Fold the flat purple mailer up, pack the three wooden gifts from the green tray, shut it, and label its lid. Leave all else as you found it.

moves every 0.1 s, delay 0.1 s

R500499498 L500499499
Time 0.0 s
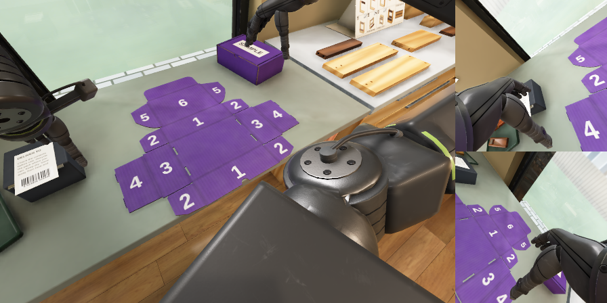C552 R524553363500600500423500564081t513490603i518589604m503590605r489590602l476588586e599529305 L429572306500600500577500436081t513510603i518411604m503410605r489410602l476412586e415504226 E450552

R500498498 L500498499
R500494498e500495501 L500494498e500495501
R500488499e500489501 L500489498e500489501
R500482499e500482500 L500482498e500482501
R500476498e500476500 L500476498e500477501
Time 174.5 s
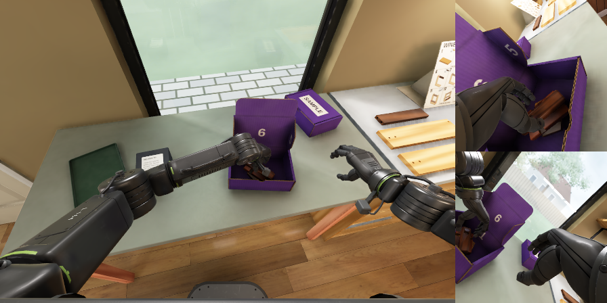C552 R579616326489588546482453586044t513511605i517567605m503568605r490568602l477569592e629569226 L531646347501600501434502425037t513486605i518436606m503437605r489436602l476434592e448600295 E500552

R490495503501501500500 L460467468509517490500
R480491507501502500500 L455476470509520488500e428493483
R472487511502503500500e503495535 L458486478508519488500
R469485514502504499500e499509535 L464494487505517490500
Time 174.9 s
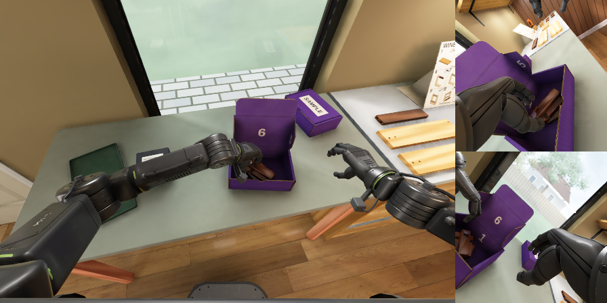C552 R576615327490588546483453586044t513511605i517567605m503568605r490568602l477569592e630569229 L520635339513599510423516438037t513486605i518436606m503437605r489436602l476434592e429600293 E500552

R468484515503505499500e492532529 L470499494504515491500
R464482516503505500500e483553527 L473502498503515491500
R454478520503505500500 L469505499504517489500
R443474524503505500500 L463506502504519487500
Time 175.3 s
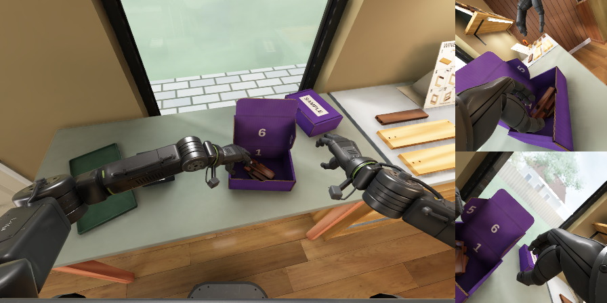C552 R567610332493587549488450586044t513511605i517567605m503568605r490568602l477569592e629576238 L511635336525596511415527454037t513486605i518436606m503437605r489436602l476434592e415595288 E500552

R435471527503506500500 L458508506505520486500e473490486
R434470527504506500500 L457508511506519486500e484509479
R444473523504505500500 L467507513505515488500
R456478517503504500500 L479506513505512490500
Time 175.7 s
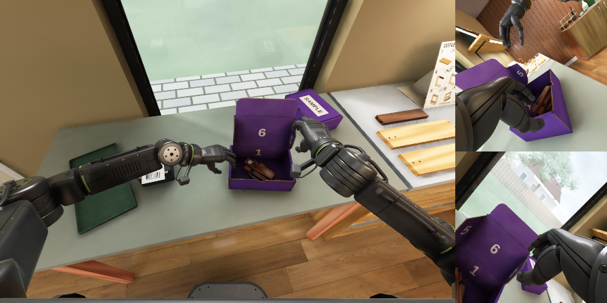C552 R548602341497585553494447585044t513511605i517567605m503568605r490568602l477569592e613600255 L500638338539592508412540474037t513486605i518436606m503437605r489436602l476434592e406591285 E500552

R467483512502503500500 L488506513504509493500
R470484511503502500500e452524525 L492507514503507495500
R471484512503502501500e415548505 L494509515502506496500
R465483518503504501500e384553500 L501515517501504497500
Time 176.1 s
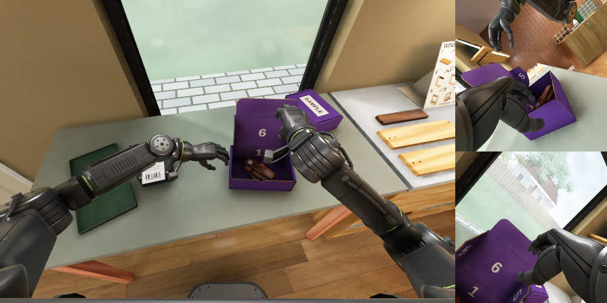C552 R537596346499583555497445583044t513511605i517567605m503568605r490568602l477569592e598608268 L495640343547588507413548485037t513486605i518436606m503437605r489436602l476434592e408597282 E500552

R457482526502506500500e376537506 L509522518
R456485539502507500500e401511520 L510523513
R460490551e432491530 L508520507
R472494552e461483531 L505514503501500500500
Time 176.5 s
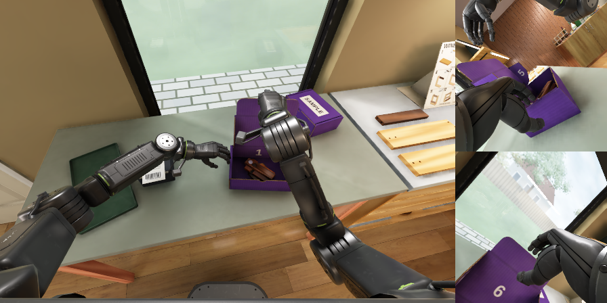C552 R524591355501582557502443582044t513511605i517567605m503568605r490568602l477569592e564621270 L498646348550587506414550488037t513486605i518436606m503437605r489436602l476434592e417601284 E500552

R482498546e483481529 L503510500
R491499530e496486521 L502506499
R497500517 Li499501500
L502505499
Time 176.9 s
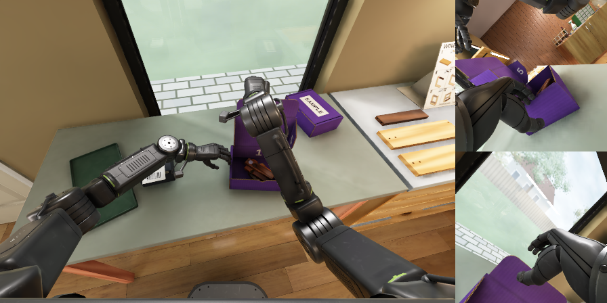C552 R518590369502582557503443582044t513511605i517567605m503568605r490568602l477569592e555616280 L498649349551586507415551488038t513486605i518434605m503437605r489436602l476434592e420603285 E500552

Li499503500
hold
hold
Li500504500
hold
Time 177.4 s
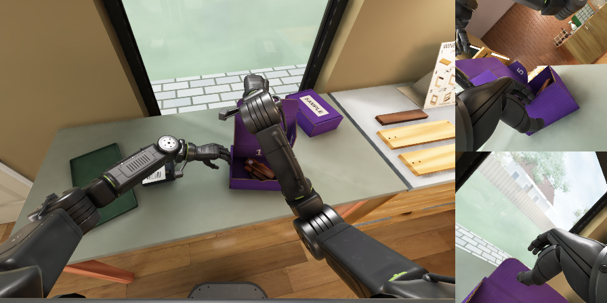C552 R518590370502582558503442582044t513511605i517567605m503568605r490568602l477569592e555615281 L498649349551586507415551488038t513486605i518434605m503437605r489436602l476434592e420603285 E500552

Li500505500
R503500501
Li499506500
hold
Li499506499
hold
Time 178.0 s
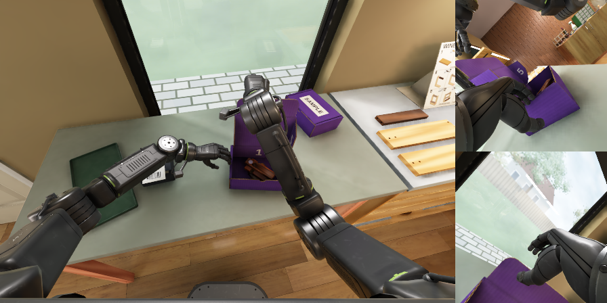C552 R518590371502582558503442582044t513511605i517567605m503568605r490568602l477569592e555615281 L498649349551586507415552488037t513486605i518435605m503437605r489436602l476434592e420603285 E500552

Li499506499
hold
R502501500t500506500i500496500m500495500r500495500l500495500 Li499507500
R502504502500501500500i500495500l500494500 L501507499
R503510505t500507500i500495500m500495500r500495500 L501508500
R503516507t500506500i500495500m500495500r500494500l500495500
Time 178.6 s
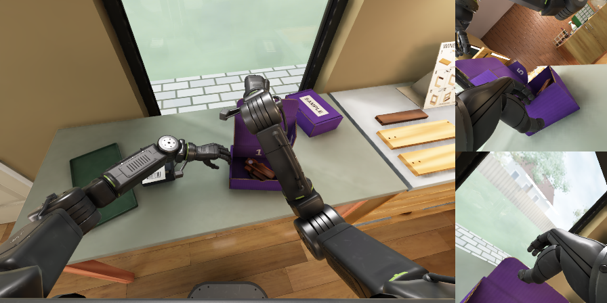C552 R518591371502582558503442582035t513516605i517563605m504564605r490564602l477565592e555615281 L498649349551586507415552488037t513486605i517435605m503437605r489436602l476434592e420603285 E500552

R504520508i500495500m500495500r500494500l500495500 L502508500
R504519506t500505500i500495500m500495500r500494500l500495500 Li499509499
R503516504t500505500i500495500m500495500r500494500l500495500
Rt500505500i500495500m500495500r500494500l500495500 Li500510499
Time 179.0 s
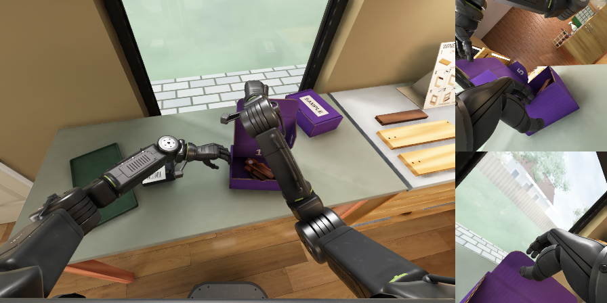C552 R519597374503582558504442582024t513521605i517557605m504558605r490557602l477559592e556616280 L498649349552585507415552489038t513486605i518434605m503437605r489436602l476434592e420603285 E500552

Rt500505500i500495500m500495500r500494500l500495500
Rt500506500i500495500m500495500r500494500l500495500 Li500510499
Rt500506500i500495500m500495500r500494500l500495500 Li499511499
Rt500506500i500494500m500495500r500494500l501500500
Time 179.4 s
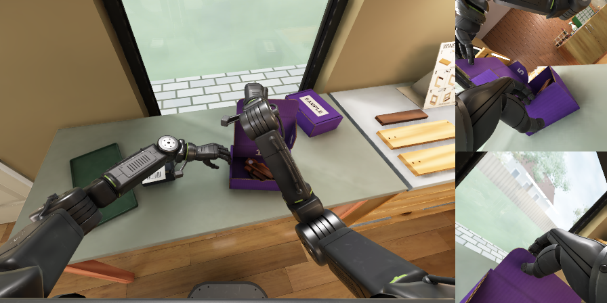C552 R519598374503582558503442582011t513528605i517551606m504552605r490549603l476553592e556617279 L498649349552585507415552488038t513486605i518434605m503437605r489436602l476434592e420603285 E500552

Rt500501500i500494500m500495500r500494499 Li499512499
R502501501t500500499i500494500m500494500r500499499
Ri500499500m500494500
Rt500510497i500495498m500499499r500498499 Li499512499
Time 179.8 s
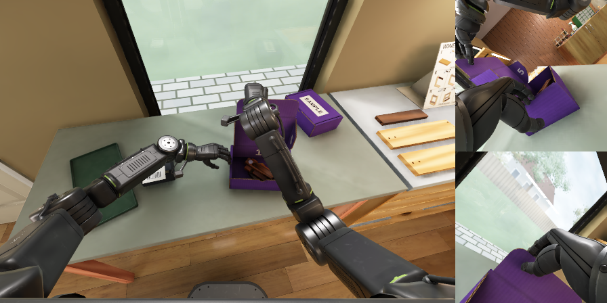C552 R519598374503582558503442582006t513527605i518547607m504545606r489546602l477553592e556617279 L498649349552585507415552488038t513486605i518435605m503437605r489436602l476434592e420603285 E500552

Rt502527490i499486494m500496497r500497499l500499500 Li499513499
Rt505540478i498479489m501492494r501495498
Rt507543471i498476487m501489493r501493497l500498500 Li499513498
Rt507541472m500489493r501492496l500497499 Li499513498
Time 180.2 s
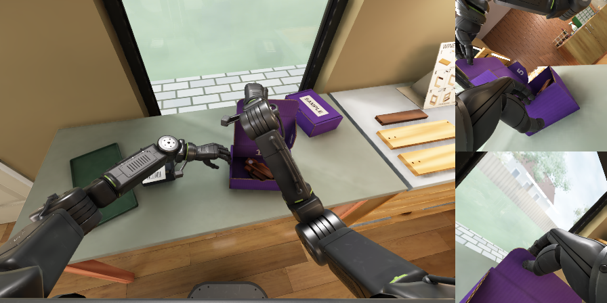C552 R519598374503582557503443582000t513532604i518544605m505544605r489546602l477553592e556617279 L498649349552585507416552488037t513486605i518435606m503437605r489436602l476434592e420603285 E500552

R501500498503501500500e504501497 Li499513498
R501501491509501499500m497489493e514506490
R501504483517501499500i498479488e525510481 Li499513498
R501508476524500499500e533514472
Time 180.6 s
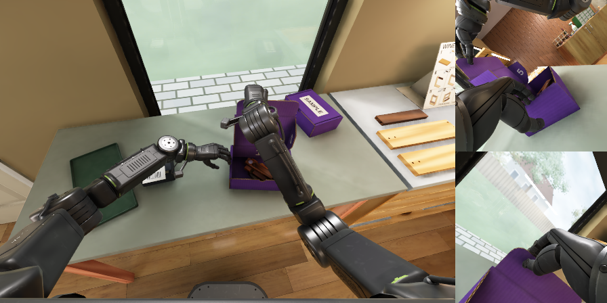C552 R519599372503579561503439579000t513533604i518544605m505544604r489546602l477552591e558617279 L498649349552585507416552489037t513486605i517435606m503437605r489436602l476434592e420603285 E500552

R501512473528500499500e530517463
R501518472528500499500e521518457 Li500514497
R501523473527500499500e512518455 Li500514497
R501529476524500499500
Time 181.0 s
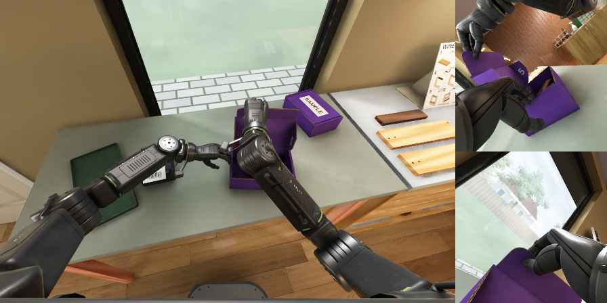C552 R519600365505559581503419559000t513534604i517544605m503544604r489546602l477552591e567622269 L498649350552585507416552488037t513486605i517435605m503437605r489436602l476434592e421603286 E500552

R501532481521500499500t506537474i498478487r502492496l501498500 Li500515497
R501534486517499499500
R501531492513499499500e500506481
R501522496508499500500i498479488m501490495r501496498l499500500e498504488
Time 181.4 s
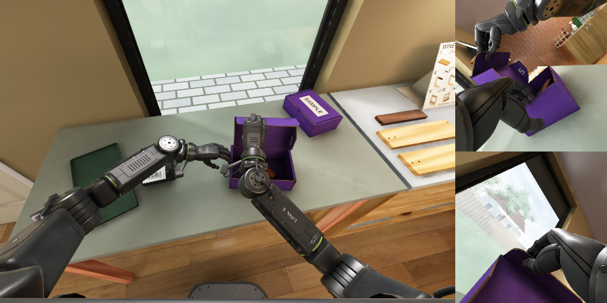C552 R518608359505539592501408539000t513534604i518543604m503544603r490544600l478550591e569626258 L498649350552585507415552488037t513486605i518435605m503437605r489436602l476434592e421603286 E500552

hold
Li500515498
Rm503488494r500498499
hold
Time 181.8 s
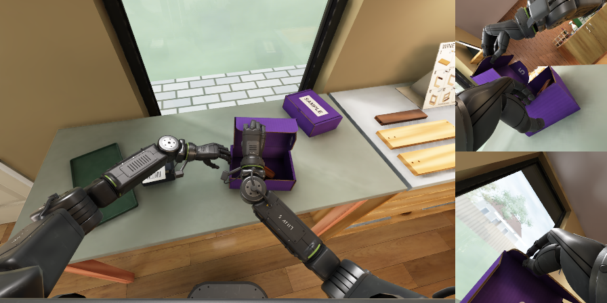C552 R518611358505533594501406533000t513534604i518543604m501545604r490543600l477550591e568627255 L498649350552585507415552488037t513486605i518436605m503437605r489436602l476434592e421603286 E500552

hold
hold
R501507502t502525487i499487494m497491495r500499500 L501509499
R501509503t500505498i500498499m499499499r500499500
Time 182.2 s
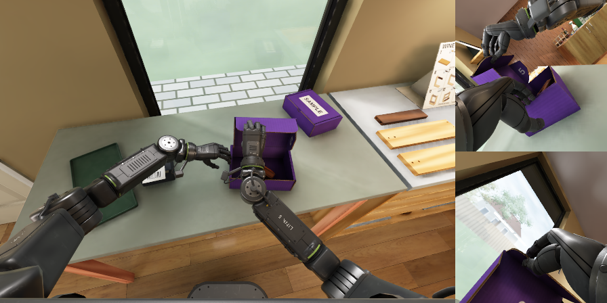C552 R518611358505533594501405533000t514534604i518543604m508545604r490543600l477550591e568627255 L498649350552585507415552488037t513486605i518436605m503437605r489436602l476434592e420603286 E500552

R501512504497500500500t500499500i501501500m500501500r500501500l500501500 Li499515497
R502513505496500500500t501499500i502501500m501502500r500502500l500502500
R502513506494500501500t501499500i501502500m501502500r500503500l500503500 Li499516497
R501513507492500501500t500499500i500502500m501502500r500503500l500503500
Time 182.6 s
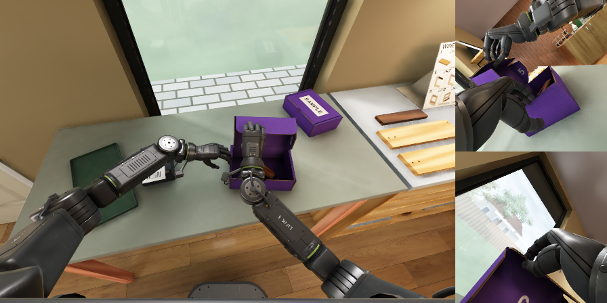C552 R518614359504535594501406535004t514531604i518546605m508548605r490545600l477551591e568627255 L498648350552585507416552488037t513486605i517436605m503437605r489436602l476434592e420603286 E500552

R501514509488501501500t499493500i500507500m500507500r500508501l500508500e498499505
R501516510484501501500t499486500i500514500m498513500r500511501l500511501e502497510
R502516512482500501500t499481499i500521499m497517499r500514502l499514501
R502515512480500501500t499483500i499522498m495519499r500515501l500514501
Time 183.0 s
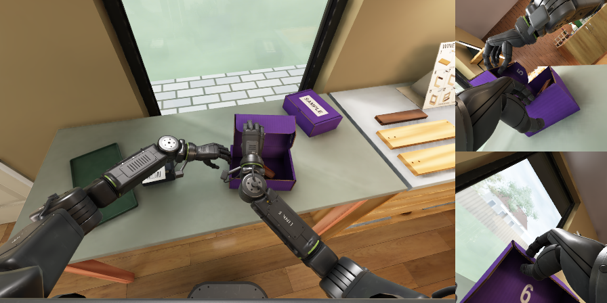C552 R518618361505546589502411546025t513522605i518558605m507560605r490556601l477561592e567627256 L498649350552585507416552488037t513486605i517436605m503437605r489436602l476434592e420603286 E500552

R502513512480500501500t499490500i498518497m495517498r500512500l500508500
R501512510480500501500i499505499m495512498r499509499
R501509507482500501500t500499500i500496501m496506498r499504500
R501505501483500501500i501491503m497500500 Li500516498
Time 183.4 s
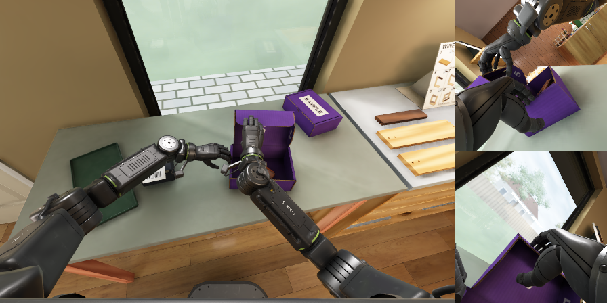C552 R519621364504563578503422563060t512508604i517580603m502581603r490578601l477571592e567626260 L498649350552585507416552488037t513486605i517436605m503437605r489436602l476434592e420603286 E500552

R501497490483500501500i501487503m498496501r500496501
R501488480481499501500i501484502m499493501r500493501
R501474476478495501500i501482501m500491501r500492501e507493514 Li501516497
R500462478475490501500i500483500m501492501r500494500e510488526
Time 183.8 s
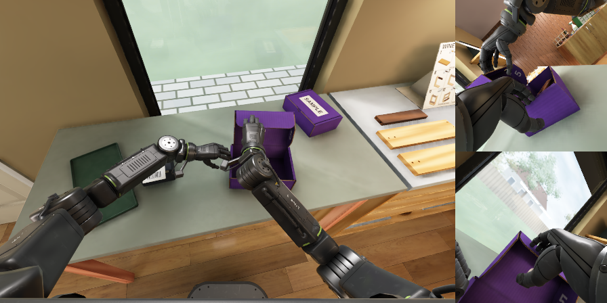C552 R519619360504575566503434575056t512508604i518575605m500578604r489575602l477572592e567625262 L498648350552585507416552488037t513486605i517436606m503437605r489436602l476434592e420603286 E500552

R500458485477484499500i500488499m502493501
R499459493479480498500i500494500e519474543
R497459499483478498500i500498500m503498501e546448560
R498461505483480497500i500503500e569415572 Li499515496
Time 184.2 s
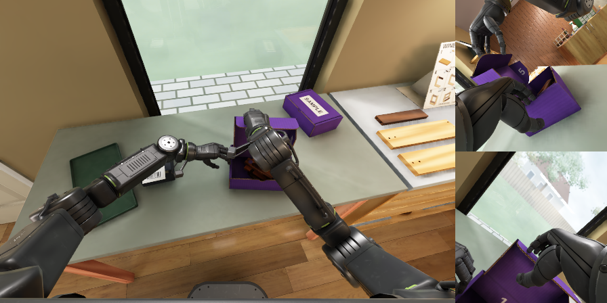C552 R518607354495589546490454588045t513509604i518561605m502570605r489570602l477572592e571620271 L498648350552585507416552488037t513486605i519436606m503437605r489436602l476434592e420603285 E500552

R504470519483490497500i500507500e559407569
R509480533483501497500i500508500e534413558
R508487539485510498500e512425546
R505491537488513499500e501435537
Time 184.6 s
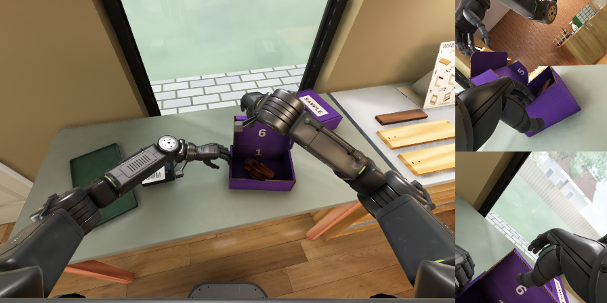C552 R517599360494596529479471593048t513509604i518568605m504570605r489570602l477572592e587596292 L498649349552585507416552488036t513486605i518437605m503437605r489436602l476434592e420603285 E500552

R504494526492511499500e498454524
Re499474512 Li499515498
hold
hold
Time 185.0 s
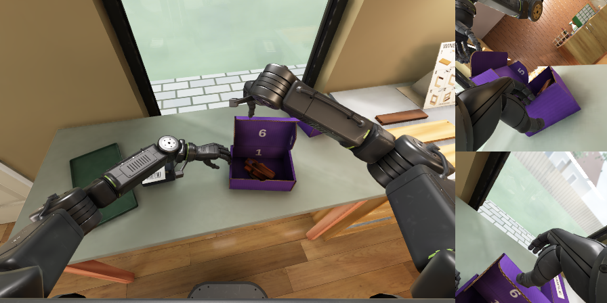C552 R519597367498598521488479597049t513509604i518569605m504570605r489570602l477572592e587579301 L498649349552585507416552488037t513486605i518436605m503437605r489436602l476434592e420603285 E500552

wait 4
R500501500
R499501500
hold
hold
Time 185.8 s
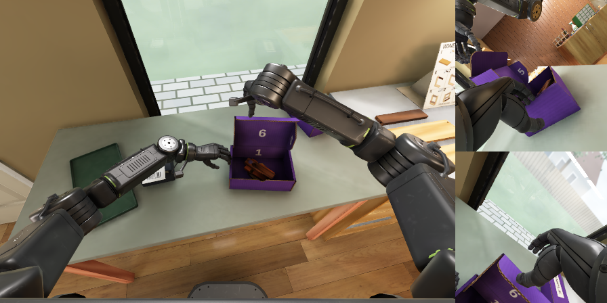C552 R518597368498598521489479597049t513509604i518569605m504570605r489570602l477572592e587578301 L498649349552585507416552488037t513486605i518436605m503437605r489436602l476434592e420603285 E500552

hold
hold
R500502503 L501508499
R499504506e499494503
R498506509499501500500e496492505
